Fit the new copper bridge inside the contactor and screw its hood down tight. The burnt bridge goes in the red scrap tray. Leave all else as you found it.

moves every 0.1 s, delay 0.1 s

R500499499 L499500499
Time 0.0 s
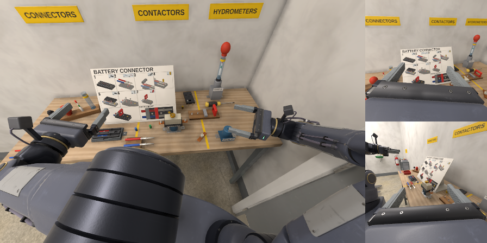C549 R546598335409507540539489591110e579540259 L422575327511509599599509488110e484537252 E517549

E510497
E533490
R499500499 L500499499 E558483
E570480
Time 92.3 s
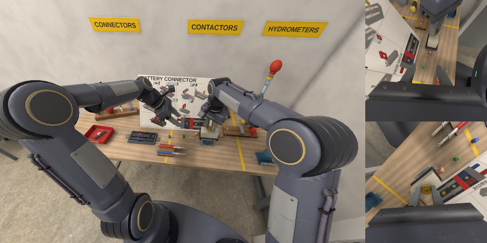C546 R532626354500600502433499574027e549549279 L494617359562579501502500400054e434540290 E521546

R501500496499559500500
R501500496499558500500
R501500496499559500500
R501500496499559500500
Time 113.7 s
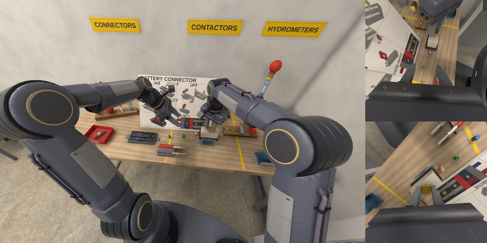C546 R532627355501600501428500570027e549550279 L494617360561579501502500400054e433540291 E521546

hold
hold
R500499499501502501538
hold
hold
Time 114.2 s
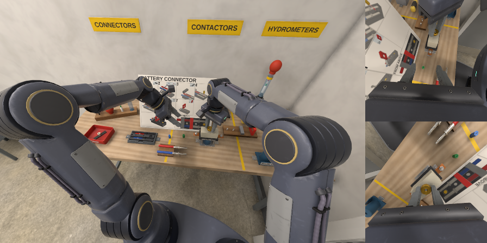C546 R532627355501600501431499573027e548550279 L494617360562579501502500400054e433540291 E521546

R500499499500501500500
hold
hold
hold
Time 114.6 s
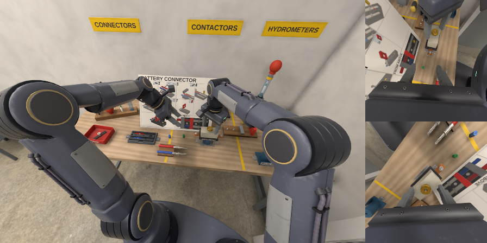C546 R532626355501600501432500573065e548550279 L494617360562579501502500400054e434540291 E521546

hold
R500498499
R500491499
R502484499501499500500
R510479498503498498500
R520479498507495496500
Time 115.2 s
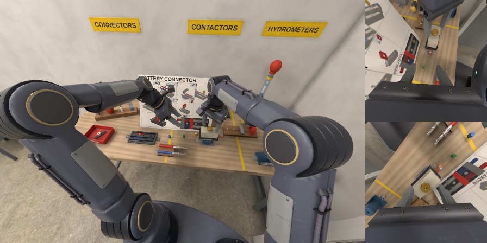C546 R532623355501600502432499573065e549549279 L494617360562579501502500400054e434540291 E521546

R534485498512491494500
R547491499516488492500
R555496499519486491500
R554499499520485491500
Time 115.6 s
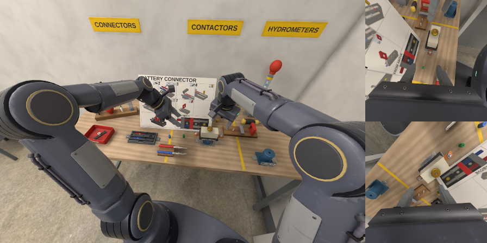C546 R546617354508598519423494564065e555542268 L494617360562579501502500400054e434540291 E521546

R548500499519486492500
R539500499516488495500
R532500499513490496500
R524499499510492497500
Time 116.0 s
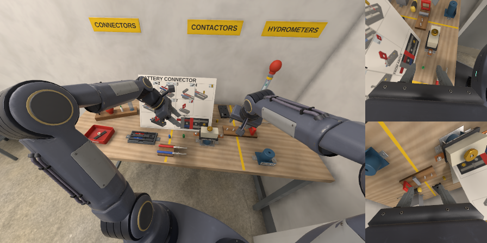C546 R566617354512588547411489543065e565537254 L494617360562579501502500400054e433540291 E521546

R517499499508495498500
R511499498505497499500
R505499499
hold
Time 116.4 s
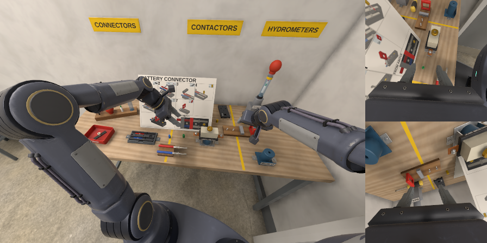C546 R574617354510581558407488534065e570537249 L494617360561579501502500400054e433540291 E521546

hold
hold
hold
hold
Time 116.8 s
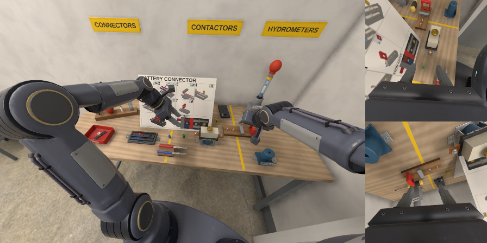C546 R575617354510581558407488534065e570537249 L494617360561579501502500400054e433540291 E521546

hold
hold
hold
hold
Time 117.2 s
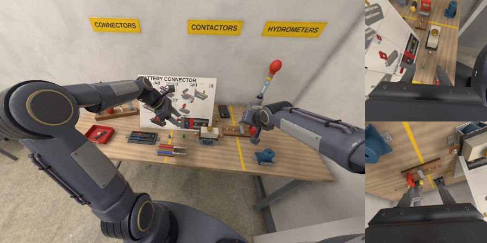C546 R575617354510581558407488534065e570537249 L494617360561579501502500400054e433540291 E521546

hold
hold
hold
hold
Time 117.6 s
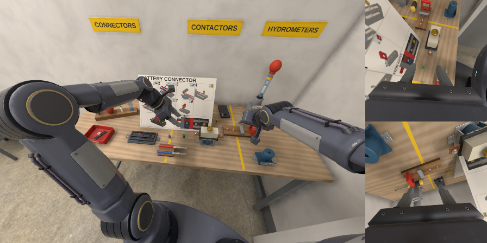C546 R575617354510581558407488534065e570537249 L494617360561579501502500400054e433540291 E521546

done
